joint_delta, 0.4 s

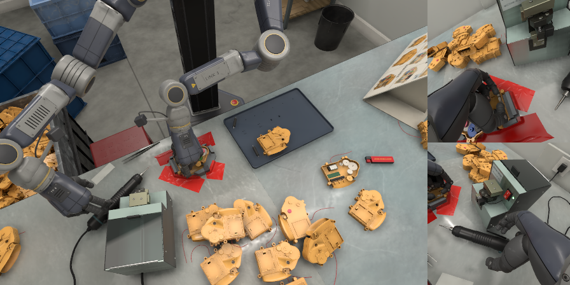R joints 49 68 -36 38 68 -93 -47, 562 -435 82, -23 20 -95, 85 51 -10, 60, tips 15 10 124, 23 84 125, 6 85 125, -10 40 66, -21 39 60. L joints -22 67 -77 56 28 -76 98, 518 -207 16, 1 -22 -97, -97 -22 4, 9, tips 18 -30 106, 18 -63 107, 6 -45 63, -10 -42 56, -22 -42 51. Torso joints 489. Base. Camera 883 -178 738, -50 11 -86, 28 96 -4

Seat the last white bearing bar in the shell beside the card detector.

R500500500500500500500501t500500500i501501500m500500500r500500500l500500500 L500500499499499501501502t500502500i500498500m500500500r500500500l500501501 B500500500
